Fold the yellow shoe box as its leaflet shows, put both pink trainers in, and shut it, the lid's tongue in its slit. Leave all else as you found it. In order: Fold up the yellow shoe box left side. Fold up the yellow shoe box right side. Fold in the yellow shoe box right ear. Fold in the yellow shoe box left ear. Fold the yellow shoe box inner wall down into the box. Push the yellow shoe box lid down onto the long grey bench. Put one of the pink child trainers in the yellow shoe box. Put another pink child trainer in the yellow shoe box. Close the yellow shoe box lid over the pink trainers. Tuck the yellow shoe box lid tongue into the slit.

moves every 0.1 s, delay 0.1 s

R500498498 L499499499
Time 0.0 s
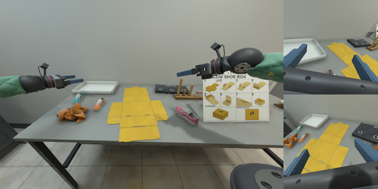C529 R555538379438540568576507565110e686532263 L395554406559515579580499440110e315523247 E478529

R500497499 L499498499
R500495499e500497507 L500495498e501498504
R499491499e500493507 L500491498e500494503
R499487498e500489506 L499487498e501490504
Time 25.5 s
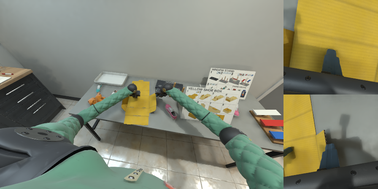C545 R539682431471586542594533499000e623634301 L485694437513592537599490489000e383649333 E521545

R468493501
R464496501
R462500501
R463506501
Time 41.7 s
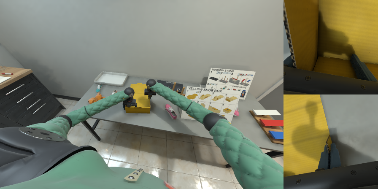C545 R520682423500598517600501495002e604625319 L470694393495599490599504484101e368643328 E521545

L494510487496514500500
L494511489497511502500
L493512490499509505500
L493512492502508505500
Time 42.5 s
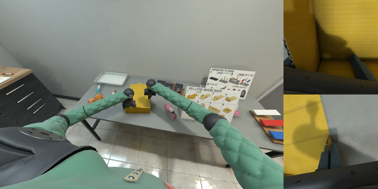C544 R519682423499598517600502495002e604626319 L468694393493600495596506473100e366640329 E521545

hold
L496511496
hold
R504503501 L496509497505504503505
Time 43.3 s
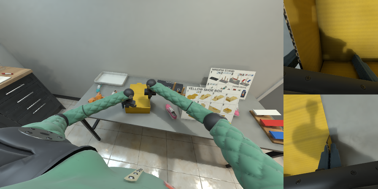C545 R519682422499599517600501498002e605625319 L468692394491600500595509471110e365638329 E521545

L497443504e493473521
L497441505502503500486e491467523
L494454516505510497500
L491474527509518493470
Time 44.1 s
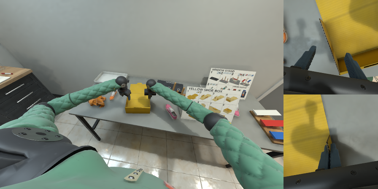C545 R520682422500598517600500497002e605625318 L462664409506598520580508441063e351617333 E521545

L491502534515527489500
L492501533515526489484
R502500498 L491501533515526488500
R502498498501500500500 L492501531514526489483
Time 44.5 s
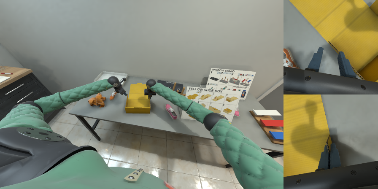C545 R520682422500598517600500497002e605625318 L459666424532589533552512416031e342608328 E521545

R501491496506500499500 L491501531514525489500e499497501
R500484493511500499500 L492501529513523490486e504502504
R501480491514500500500 L495505531512521491500
R501480489515500500500 L499511536511520491500
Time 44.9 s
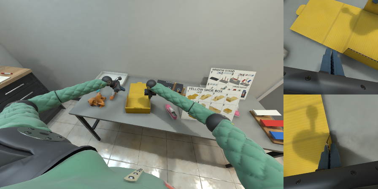C545 R520679420501597525600500497002e609625316 L455667437557576532521524405000e340605327 E521545

R500482489514500500500 L505520540509516493500
R500485491511499500500 L512529544506509496500
R501490493507499500500 L521528536
R500495496504500500500 L528513518
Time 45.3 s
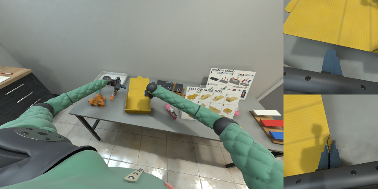C545 R520672417501590544600500497002e617626311 L457676455571565526502535406000e353620333 E521545

R500500500499500500500 L524493502498499501500
R500507504492500500500 L512476493493499501500
R499513508488500500500 L503470487488500501500
R499517509485500500500 L500473480485500501500
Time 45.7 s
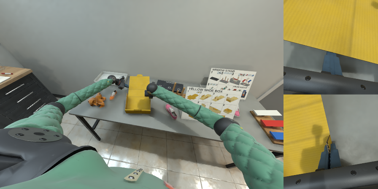C545 R520673417501591542600500497002e616626311 L465676459571567523502530405000e360622338 E521545

R501519508484499500500 L501480472485500500500
R501519506486499499500 L500483465486500500500
R501514503490499498500 L500485460489500500500
R501506501496500498500 L500485458
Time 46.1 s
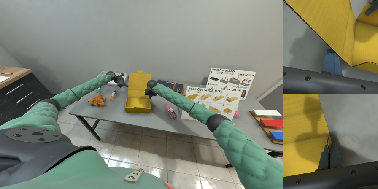C545 R520681421499598521600502497002e608625316 L465667448570570508502509400000e355616338 E521545

R501501499499500498500 L501490473
L501501508
L502516535
L502528544
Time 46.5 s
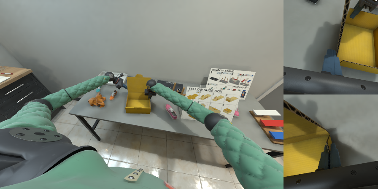C545 R520683422500598517600501498002e606625319 L465664441570571505502505400000e351613337 E521545

R501500501500501500528 L495532539
L480527527
R500499498 L474518515
L483506505
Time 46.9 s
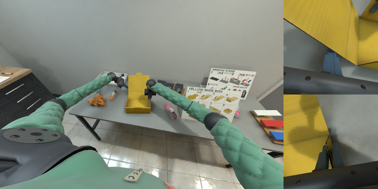C545 R520683421501599517600500497010e605624318 L463676455571571504502504400000e363621342 E521545

hold
hold
hold
hold
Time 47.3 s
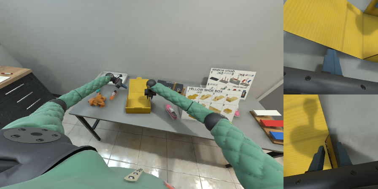C545 R520682421500599517600500497030e606625318 L458679458571571505502505400000e363621342 E521545

hold
R500498499
hold
R500497498
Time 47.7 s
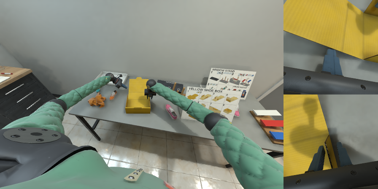C545 R520683421500599517600500497030e606624318 L458679458571571505502504400000e363621342 E521545

hold
R500498499
hold
hold
R501473495 L487479494499500500510
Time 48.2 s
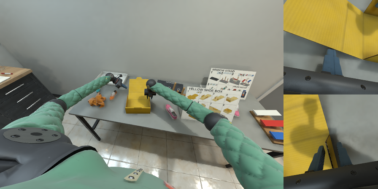C545 R520682421500599517600500497030e606624318 L458679458571571505502505400000e363621342 E521545

R503450489501499500509 L476461490497500499530
R515450481502497500500 L478461490494500497500
R529467473503496500522 L489474490491501495538
R543484470505494501500e544502473 L496484492489501494500
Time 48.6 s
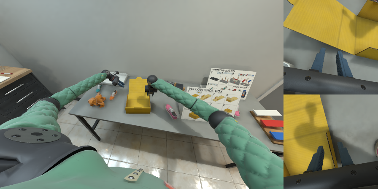C545 R522668417500598519600500499039e613620317 L451668455572569502502500400030e356615340 E521545

R550495468506493501512e548505465 L499489495489500494528
R551500466505492501500 L501492497489500495500
R550499466506492501513 L501494500489500495527
R550499466506493501500 L503500508489501494500
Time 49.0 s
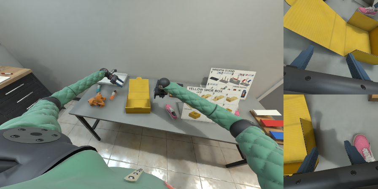C545 R541663404497596527600501509064e635620302 L449663454577563490501483401079e357615342 E521545

R550500465506493501513 L505507517490501495504
R549500467506492500500 L508514528494500497500
R546500469505493500500 L510520536
R529499480503496501500 L510523540499500500500
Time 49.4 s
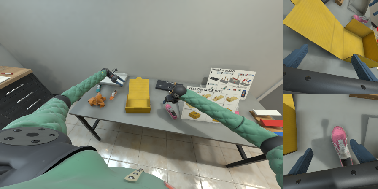C545 R563664390493593535598500521090e656618280 L451666462582555482499470405104e370619351 E521545

R510499492 L509521538
L505514523
hold
R499497498
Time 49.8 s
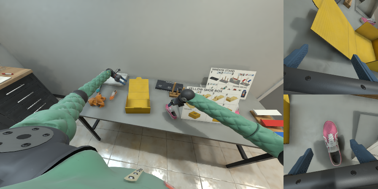C545 R569664385490592538597500524090e661617272 L454675476582554480498468405104e390619364 E521545

hold
hold
hold
R502501500
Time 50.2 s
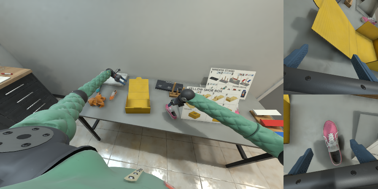C545 R569664385491592538597500524090e661617272 L454675476582554481499469405104e390619363 E521545

R502501500
hold
hold
hold
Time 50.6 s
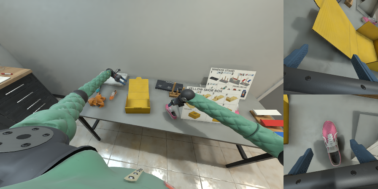C545 R570664385491592537597500524090e661617271 L454675476582555481499469405104e389619363 E521545

hold
R500516499500499500494
R499534498500499500488
R499539498
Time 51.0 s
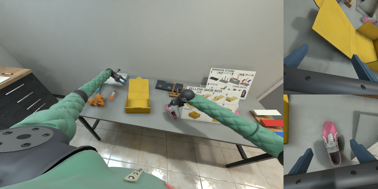C545 R570667385491592537597500524086e661618271 L454675477582555481499469405104e390619363 E521545

R500536499501499500496
R499535498e491513500
R500530498500500500460e492511502
R501519498500500500460e493508503
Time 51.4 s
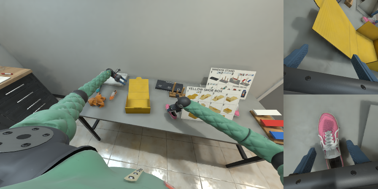C545 R569684385490592537597500526074e658624268 L454675477582555481499469405104e389619363 E521545

R501509499501500500460
R501504499500500500490
R501504499500501499490
R501504499500501499490
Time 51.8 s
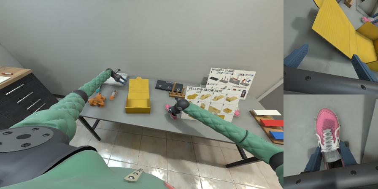C545 R569689385490592538597500526042e657626269 L454675477582555481499469405104e390619364 E521545

hold
hold
hold
R501478499
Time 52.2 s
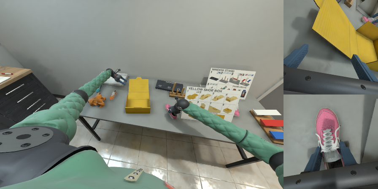C545 R569689385490592537597500526042e657626269 L454675477582555481499469405104e390619364 E521545

R500452499500500499500
R496436502501498500500
R488439503500494500500e502477522
R469457510500485500500e490482534
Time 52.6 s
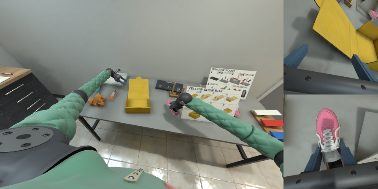C545 R568670385490592538596500527042e659620270 L454675476582555481499469405104e389619363 E521545

R452477519500477500500
R445491523500474500500
R443495523500473501500
R442498522500472501500
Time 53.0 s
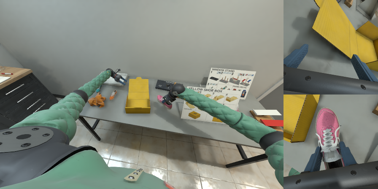C545 R547661394478592531581500558041e652615287 L454675477582555481499469405104e390619363 E521545

R444497521501472500500
R444497520501472500500
R444497521500473501500
R444497521500473501500
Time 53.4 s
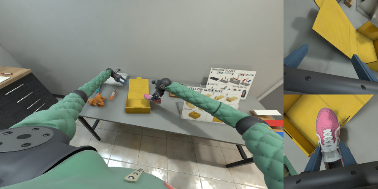C545 R525661402468593521554500584041e636613305 L454675476582555481499469405104e389619362 E521545

R444497521501472500500
R445498521501472500500
R448497520501474500500
R468497511501484500500
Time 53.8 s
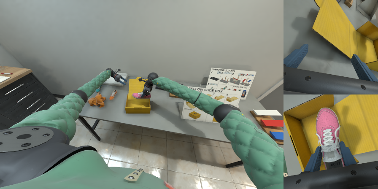C545 R498661414462592503509500600041e614610322 L454675476582555481499469405104e390619362 E521545

R491498502
R502497498500500501500
hold
hold
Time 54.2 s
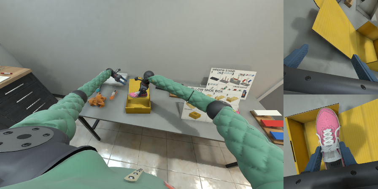C545 R493661415461592500500500600041e606608326 L455675476582555481499469405104e389619362 E521545

hold
hold
R499498499
hold
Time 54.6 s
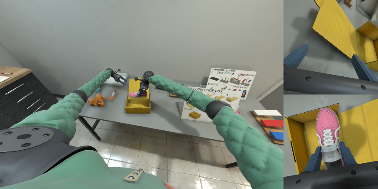C545 R493661416462592500501500600041e605608327 L455675476582555481499469405104e390619362 E521545

hold
R501497498
hold
hold
R501515500
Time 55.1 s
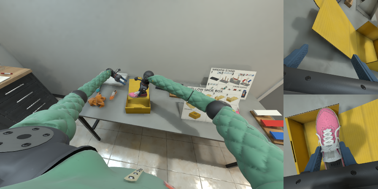C545 R492661415462592500501500600041e605608327 L455675476582555481499469405104e389619362 E521545

R502532500
R502540499
R502539499
R502539499
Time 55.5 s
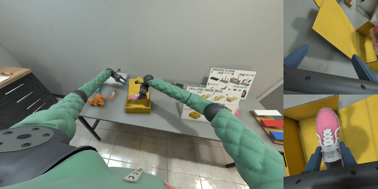C545 R493673416461592500501501600041e603613325 L455675476582555481499469405104e390619362 E521545

R501537499501500500514
R501523499
R500508498
hold
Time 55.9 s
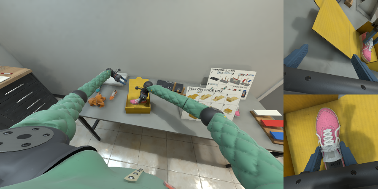C545 R493688416462592500500500600052e600619323 L455675476582555481499469405104e390619362 E521545

hold
hold
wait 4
R502498498
hold
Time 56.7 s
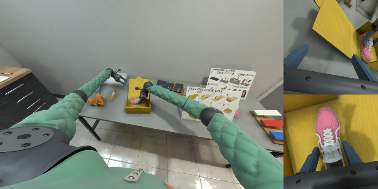C545 R493689416462592500500500600055e600620323 L455675476582555481499469405104e390619362 E521545

R501498499
hold
hold
R500471498
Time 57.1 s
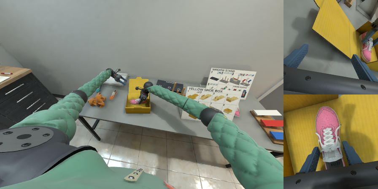C545 R493689416462592500500500600055e600620323 L455675476582555481499469405104e390619362 E521545

R501444498
R504433497500502500500
R510440492500504500503e513481504
R528457484500511501500
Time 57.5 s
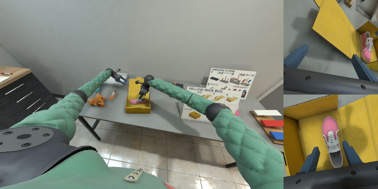C545 R494667415462592501503499600055e605612325 L455675476582555481499469405104e390619362 E521545

R548478474500518501506
R558489468500521501500
R560493467500522501500
R559495467499523501500
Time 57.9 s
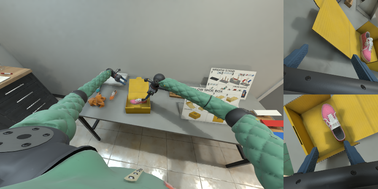C545 R514658404462592512529499596061e626610314 L455675476582555481499469405104e389619362 E521545

R559495467499523500505
R558495467500522500500
R559496467500522500500
R559496468500522501500
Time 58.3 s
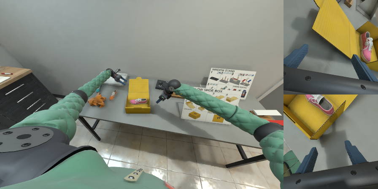C545 R540656391469592525560499580066e649610295 L454675476582555481499469405104e389619363 E521545

R560495469500522501504
R562495470500521500500
R563496471499520500503
R563496474500518500500
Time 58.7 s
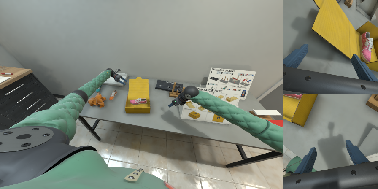C545 R566654378477591534582499557073e665609272 L454675476582555481499469405104e389619363 E521545

R564497476500517500500
R566497478500517500500e523485454
R567498479500516500504e521482456
R565498482500514500500e517483460
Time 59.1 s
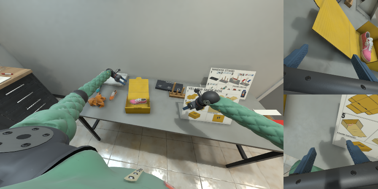C545 R594653368487591539594500533077e677603248 L454675477582555481499469405104e389619363 E521545

R568498484500514500500e514483461
R568498486500513500500e511483465
R567499488500511500503
R569500490500510500500
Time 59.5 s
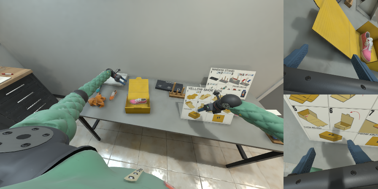C545 R623653362494591541599500514080e684595229 L453675477582555481499469405104e389619364 E521545

R567500492500509500500
R569500493500508500500
R567500494500508500503
R568499494500508499500e503489489
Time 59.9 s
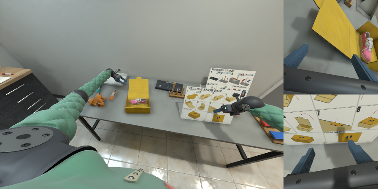C545 R653653359499591541600501501083e687588216 L453675477582555481499469405104e389619364 E521545

R566500494500508499500
R569499494500508499500
R567500494500508500504
R567500495500508500500
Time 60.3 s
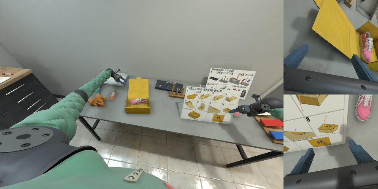C545 R682654357504591540599500489087e688583209 L453675477582555481499469405104e389619364 E521545

R568500497501508499500
R566501502501508499500
R563503509500507500500e498510527
R556506523500506499500e496515542
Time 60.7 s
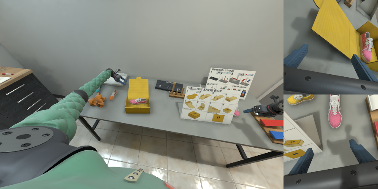C545 R711655357509591540597501477087e688582209 L453675477582555481499469405104e389619364 E521545

R547508536500506499503e493520557
R527510548500504499500
R512510558
R501512563
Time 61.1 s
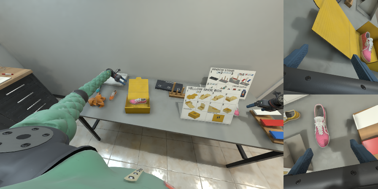C545 R729660373511591539596501471090e685588227 L453675477581555481499469405104e389619364 E521545

R497510558501500499500
R496504536
R496499512
hold
